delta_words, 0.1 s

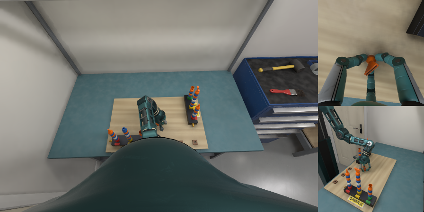R -9 841 367, 0 100 1, -97 0 26, 23, tips 0 -20 152, 18 10 152, -17 10 152. Base. Camera 868, 0 86 51, 100 0 0

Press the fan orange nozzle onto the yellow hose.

R down 4 near 1 tipaway 0 close 7t500507498i494496496m508495496 B500500500
